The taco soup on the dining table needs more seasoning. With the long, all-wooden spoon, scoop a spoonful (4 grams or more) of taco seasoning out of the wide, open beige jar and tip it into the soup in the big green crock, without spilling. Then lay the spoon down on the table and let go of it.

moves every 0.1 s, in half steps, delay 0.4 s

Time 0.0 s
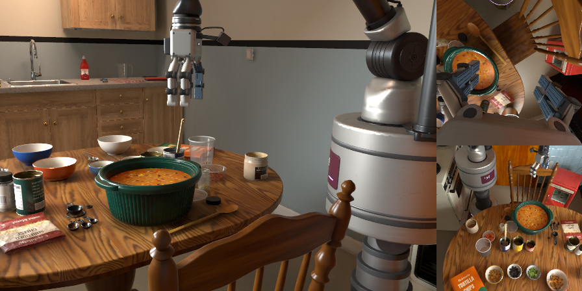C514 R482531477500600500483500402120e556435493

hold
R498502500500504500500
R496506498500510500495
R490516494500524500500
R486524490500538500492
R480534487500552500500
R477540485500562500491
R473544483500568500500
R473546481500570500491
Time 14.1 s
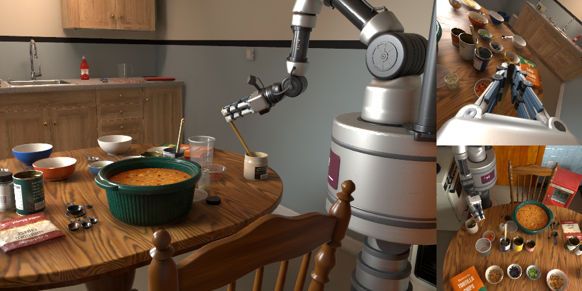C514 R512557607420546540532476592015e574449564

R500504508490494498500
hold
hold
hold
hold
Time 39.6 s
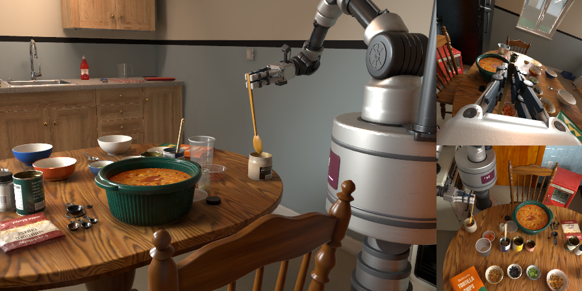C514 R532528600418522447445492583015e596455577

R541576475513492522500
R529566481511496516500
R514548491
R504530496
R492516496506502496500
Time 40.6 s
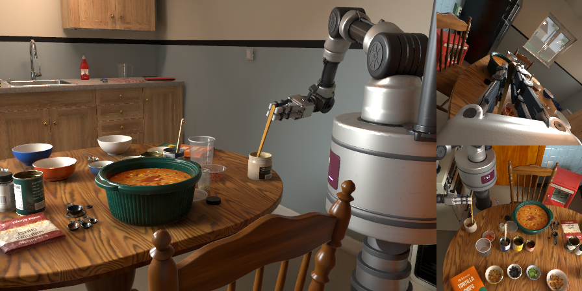C514 R550553592423508437440462570015e604479590

R458510491511520478500
R450504502503528480500
R445500516497534482500
R445498522495534484500
R449498530492536486500
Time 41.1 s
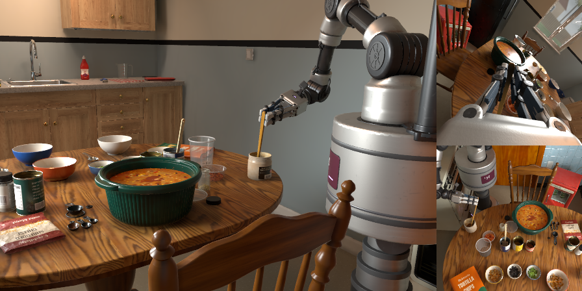C514 R540557585422533447438462568015e597462582

R451498532492536486500
R455500536492536488500
R461502537492536490500
R467502539492538492500
R471502539494540494500
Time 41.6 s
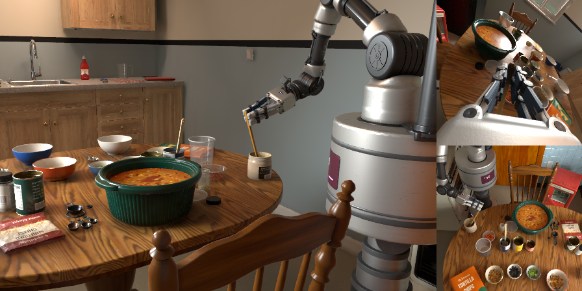C514 R528557590415543468454473584015e592456577

R477500539496540496500
R483500539496538496500
R487500542494538496500
R489502542494538498500
R493502542494538498500
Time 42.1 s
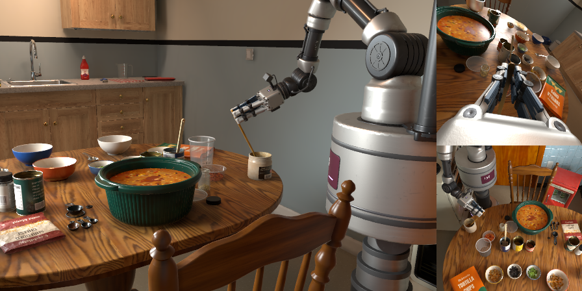C514 R518557600413549496485481597015e586451572

R498502544494540498500
R501500542494540498500
R502502544494538498500
R504504544492538498500
R510504546490538498500
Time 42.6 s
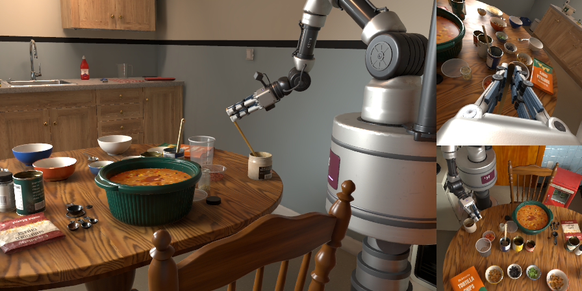C514 R516558610416551519514486598015e583449569

R514504545488536500500
R519504541486532504500
R517504531488522504500
R513502520492514502500
hold
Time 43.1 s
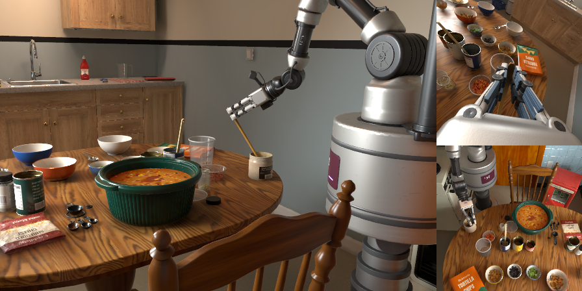C514 R517559621427555542546492589015e579448566

R502500502
hold
hold
hold
hold
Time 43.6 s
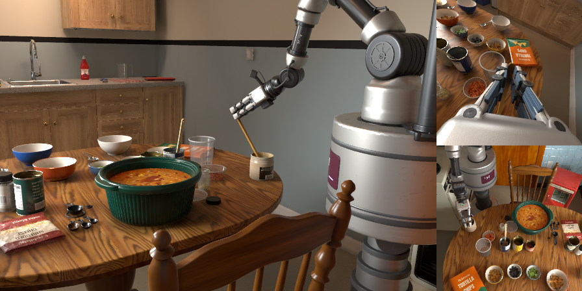C514 R520559627433557548558500582015e579448566

hold
hold
hold
hold
hold
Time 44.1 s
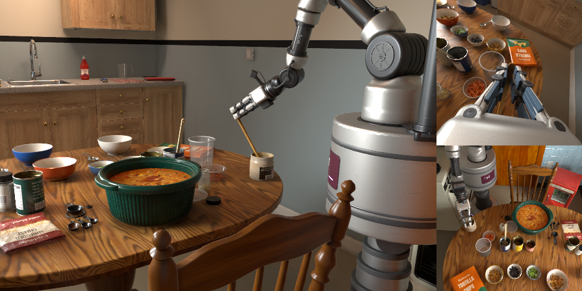C514 R520559627433557548558499582015e579448566

hold
hold
R502492500
R506484500500502502500
R524472507498506514500
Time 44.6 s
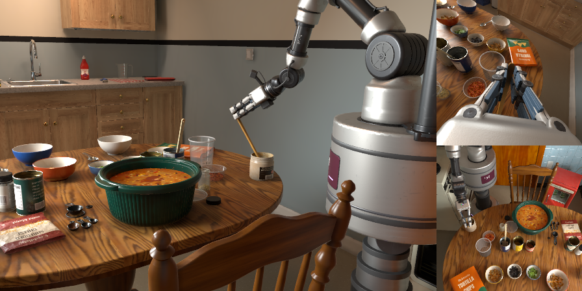C514 R520559627433557548558499582015e579448566

R544466514497512526500
R557468518497514534500
R561474516497514536500
R564482514499512538500
R568486510501512538500
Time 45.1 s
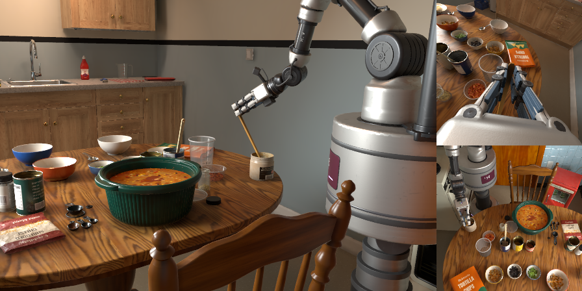C514 R524554628430551550561506579015e583446566

R572492507503512540500
R574498503503510540500
R574506499505508538500
R574510499505508538500
R570518496507508538500
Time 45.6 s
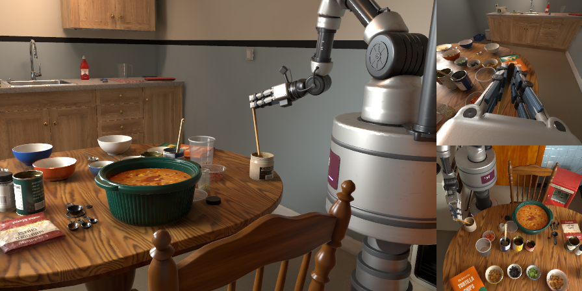C514 R541549631423527558564527572015e595452575

R564526494507506538500
R544530494505504528500
R518526497
R490512504498498498500
R472500509494494488500
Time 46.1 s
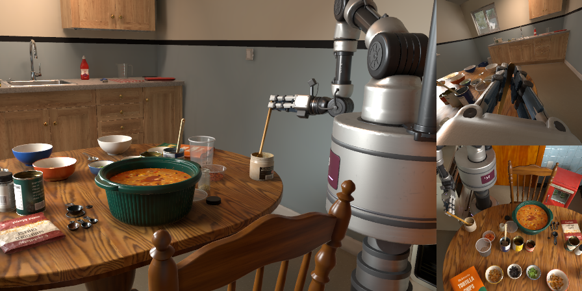C514 R557552631423502563558543569015e606466585

R453492516491488478500
R439492520487484470500
R431496520487482466500
R431500516487482466500
R434504510489480466500
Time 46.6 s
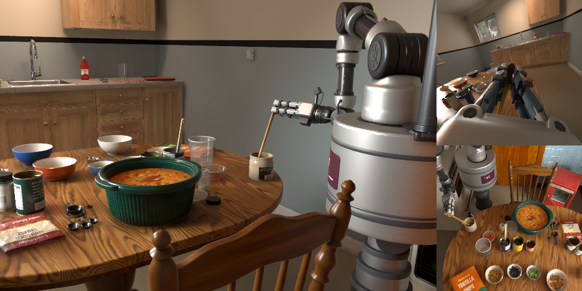C514 R558555632422499562555546570015e609475589

R436506504493476470500
R442506498497472476500
R448506494499466482500
R456504488498462488500
R463504485498460492500
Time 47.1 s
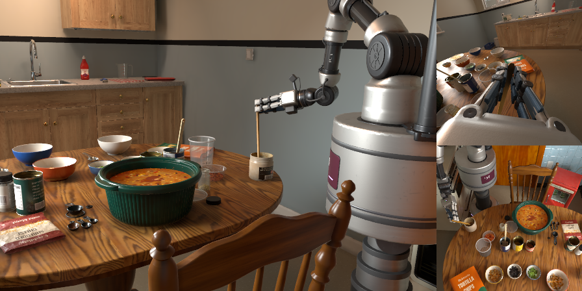C514 R539556635416531545554536576015e598458580

R467504481500462494500
R469502477502460494500
R469502471504460494500
R469500467504460496500
R469500463504462496500
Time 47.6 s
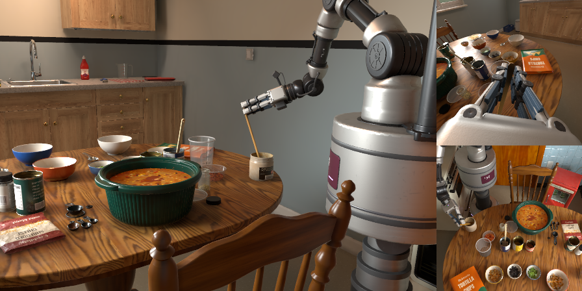C514 R529557633410540519533532589015e595459580

R473500459506460496500
R480498455508460498500
R484498453506460500500
R488498452506460500500
R492498454506460500500
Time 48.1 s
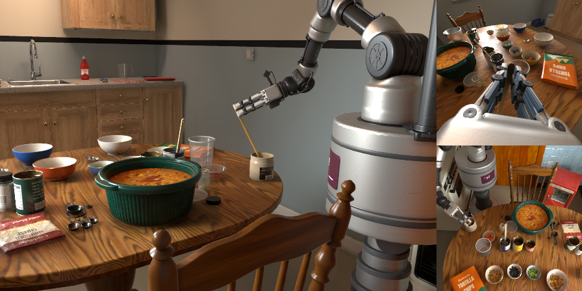C514 R521557625411544490503528596015e592464582

R498498452508460500500
R502500452508462500500
R506500450508462502500
R508500450508460502500
R512504450512462500500
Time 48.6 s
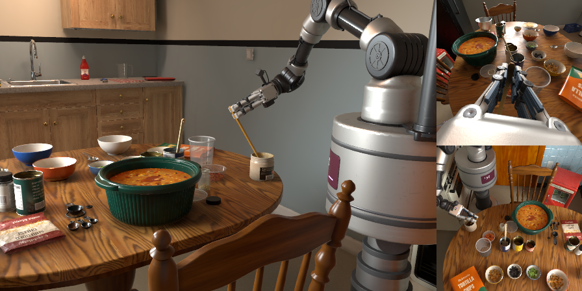C514 R518557613419546462469522593015e587468583

R516506449516464499500
R518510451522472501500
R517510459524482503500
R515508475518492505500
R510504488512496504500
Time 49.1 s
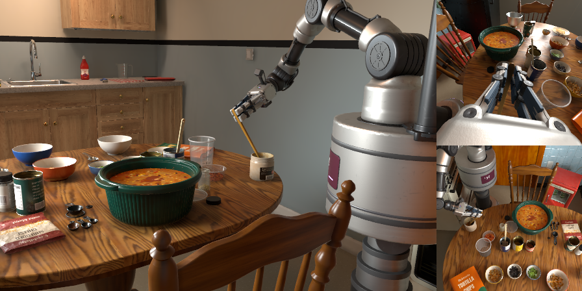C514 R520557600435550442440514579015e583469582

R504502498
hold
hold
R500500500
hold
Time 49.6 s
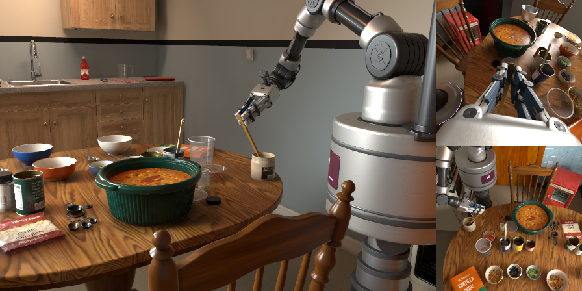C514 R524559593440557443431500573015e583462578

hold
hold
hold
hold
hold
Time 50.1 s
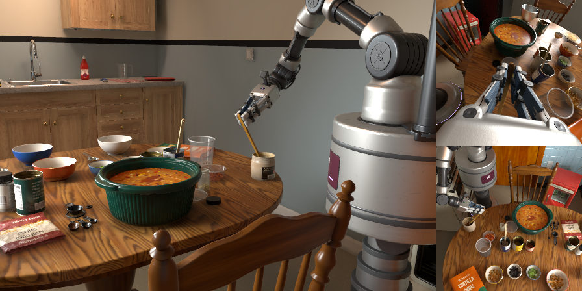C514 R524559593440557443431500573015e583462578

hold
hold
hold
hold
R498500496502500500500
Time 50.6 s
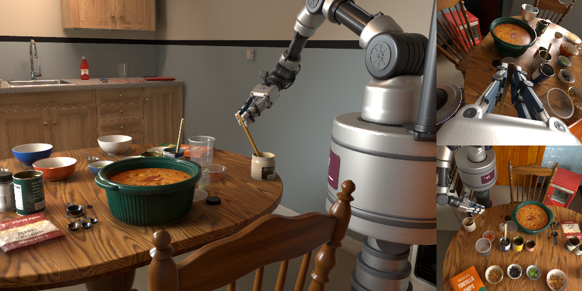C514 R524559593440557443431500573015e583462578

R494500494504500498500
R488498488506500494500
R483498481508500488500
R475500473513500484500
R469504469517500483500
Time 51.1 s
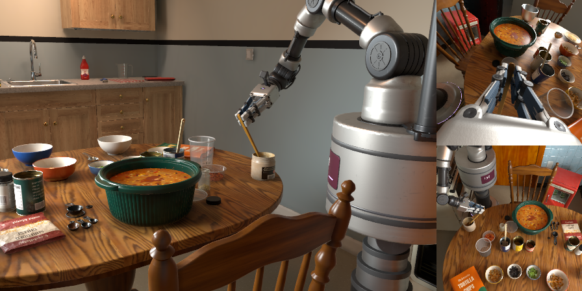C514 R523559592440557444431500573015e582461577

R463506465521500481500
R459506463521500479500
R459500465521502479500
R459492469517504481500
R463472479512506486500
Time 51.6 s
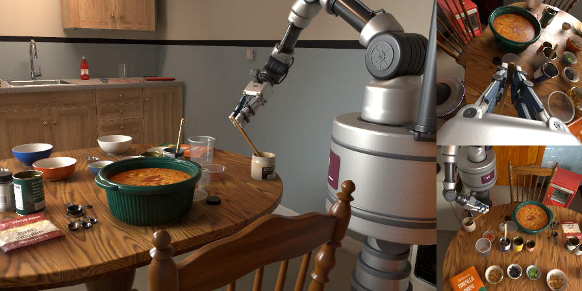C514 R518560587447569450431500573015e578455571

R464456491506508492500
R470446499504510496500
R476452501502508498500
R482462501500506500500
R490476500500504500500
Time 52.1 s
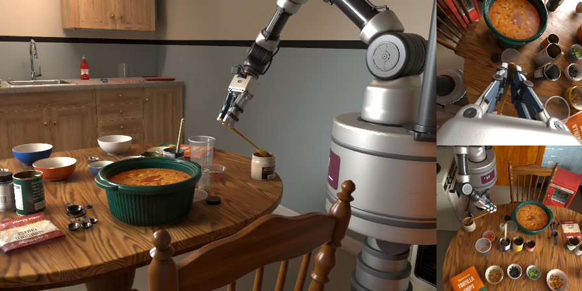C514 R508557579458583463434500575015e570446559

R496490500
hold
hold
R500500502
hold
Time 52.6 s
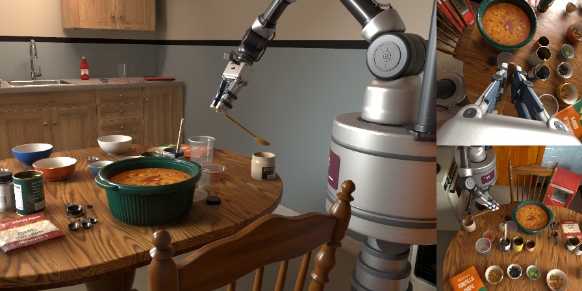C514 R503547579457584467438500579015e571441553

hold
R492498494500500498500
R485494485502500498500
R467486471504500494500
R453480458504500494500
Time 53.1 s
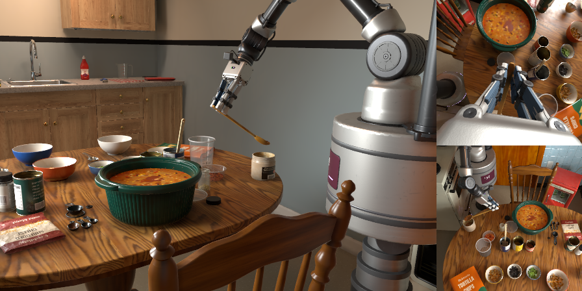C514 R503547579457584467438500579015e571441553

R438478444504500494500
R428480435504500496500
R422484429
R421488427502500498500
R421490425500500500500
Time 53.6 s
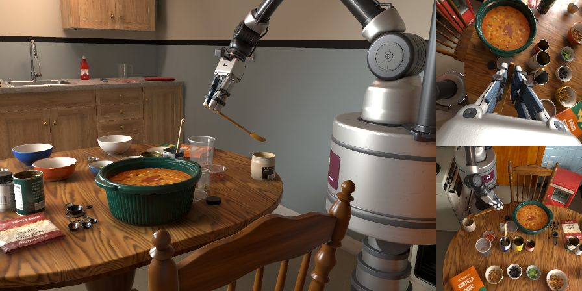C514 R494544571460586469438500579015e567439547

R419490425
R417492423
R417494423
R417494421498498504500
R417492421
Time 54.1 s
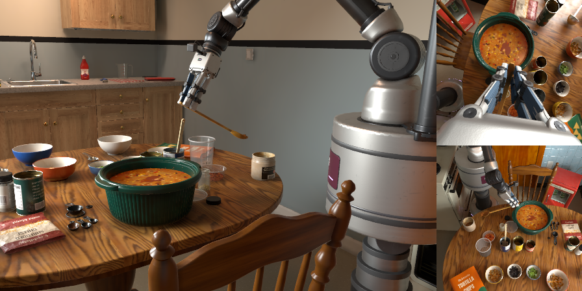C514 R476541554462587470438500579015e560439538

R417492423498500504500
R419494427498500504500
R422494429
R426492431496500504500
R432492436496500506500
